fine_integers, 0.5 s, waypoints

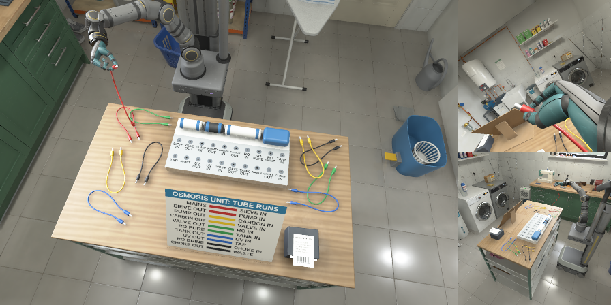R 523 -143 429, 42 88 -21, 90 -43 0, 2, tips 14 29 104, 13 50 105, 5 38 53. Base. Camera 1176 355 1191, -45 -5 -89, -15 99 2
52267,-14343,42851,-17162,-10834,-13801,247,1383,2906,10421,1308,5028,10523,523,3798,5259,0,0,0

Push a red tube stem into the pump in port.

52239,-14411,42858,-17164,-10838,-13792,6,1484,3902,10102,1485,3928,10139,518,3721,5313,2591,5134,14
